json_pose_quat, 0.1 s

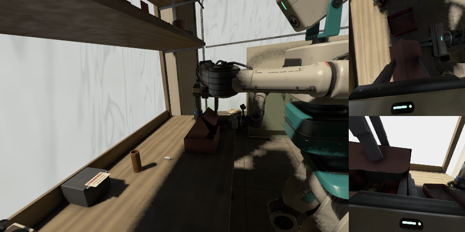R 487 -234 106, 100 -5 -4, -6 -100 -3, 2. L 477 -161 180, 8 -38 -92, -100 2 -10, 79. Base. Camera 322 735 438, 35 -90 -28, -94 -33 -10
{"right": {"position": [0.487, -0.234, 0.106], "rotation": [0.007, 0.719, -0.032, 0.694], "gripper": 0.002}, "left": {"position": [0.477, -0.161, 0.180], "rotation": [0.105, 0.679, -0.706, 0.169], "gripper": 0.079}, "base": [0.000, 0.000, 0.000]}

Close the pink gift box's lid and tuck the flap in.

{"right": {"position": [0.488, -0.235, 0.105], "rotation": [0.008, 0.725, -0.032, 0.688], "gripper": 0.003}, "left": {"position": [0.494, -0.161, 0.159], "rotation": [0.132, 0.687, -0.702, 0.136]}}
